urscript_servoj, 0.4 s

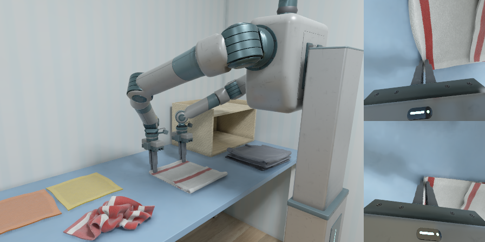R joints 65 15 -101 61 79 -65 -40, 648 -108 15, -7 0 -100, -100 0 7, 7. L joints 73 12 -119 60 -86 56 -40, 649 108 15, -7 0 -100, -100 0 7, 7. Torso joints 902. Base. Camera -346 895 563, 69 -69 -22, -70 -71 1
servoj([1.1368, 0.2641, -1.7700, 1.0571, 1.3852, -1.1426, -0.7043]) # right
rq_move(241) # right
servoj([1.2664, 0.2159, -2.0726, 1.0520, -1.5040, 0.9745, -0.6920]) # left
rq_move(242) # left
set_torso([0.902])
set_base([0.000, 0.000, 0.0000])

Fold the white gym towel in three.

servoj([1.1339, 0.2739, -1.7730, 1.0786, 1.3784, -1.1405, -0.6902]) # right
rq_move(251) # right
servoj([1.2653, 0.2216, -2.0783, 1.0709, -1.5120, 0.9682, -0.6761]) # left
rq_move(252) # left
